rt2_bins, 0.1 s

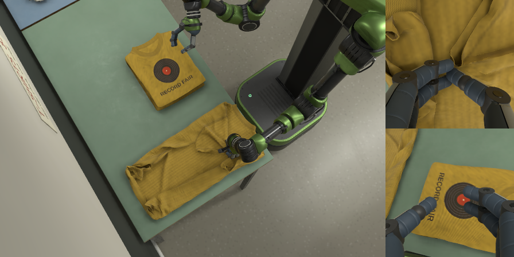R 535 -307 1051, 70 15 -69, 21 -98 0, 34, tips 0 -26 145, 12 25 146, -12 25 146. L 592 171 827, 14 -3 -99, -22 -97 0, 0, tips 0 4 143, 12 -4 146, -12 -3 145. Base. Camera 987 468 2715, -16 -25 -96, -82 58 -1

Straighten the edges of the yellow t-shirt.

0 128 128 128 128 128 128 186 128 128 128 128 128 128 128 128 128 128 128 128 128 128 128 216 128 128 128 128 128 128 128 127 128 128 128 128
